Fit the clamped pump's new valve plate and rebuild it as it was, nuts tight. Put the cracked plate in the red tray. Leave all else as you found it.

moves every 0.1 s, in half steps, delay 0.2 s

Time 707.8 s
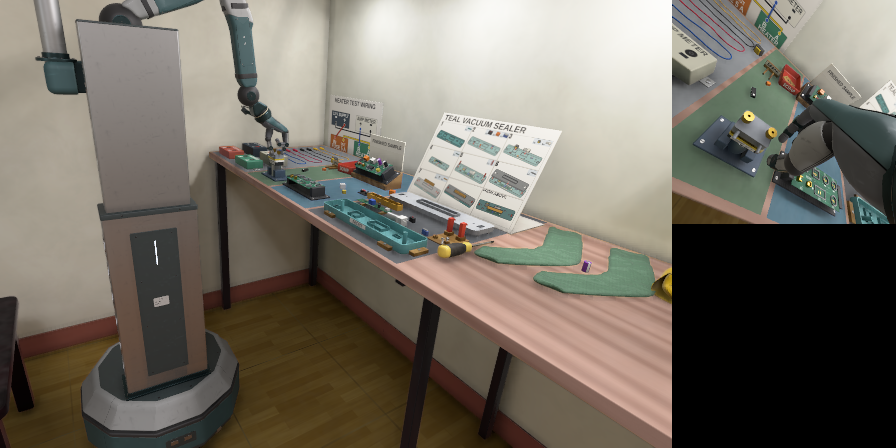C521 R445577642500600500589500546014t515527625i515567625m507544574e405439617

Ri500501500
hold
hold
hold
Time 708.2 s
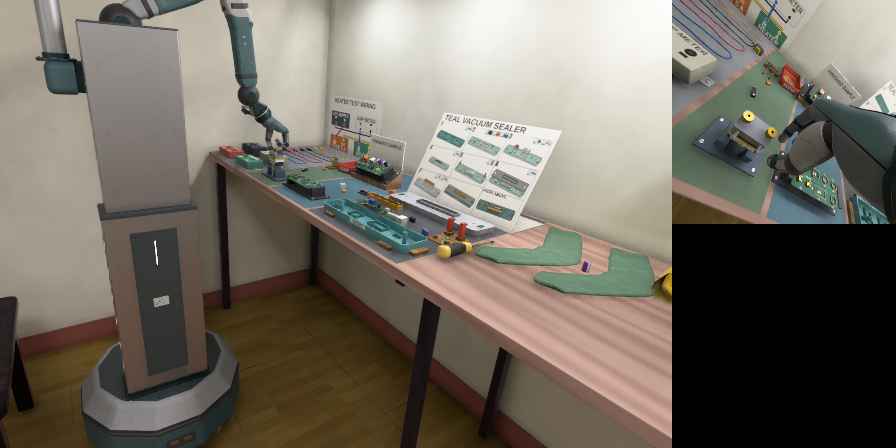C521 R445577642500600500589500546014t515527625i515567625m507544574e405439617

hold
R529500516
R548500533
R523500555500492500500
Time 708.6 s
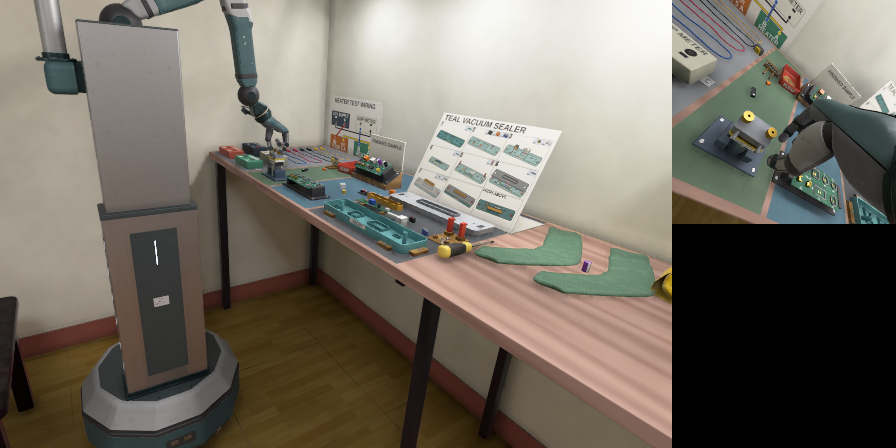C521 R447577643500600500589500546014t515527625i515567625m507544574e405439617

R480500565500486500500
R446498535500488500500
R440498495t512507500
R475502452500508500500
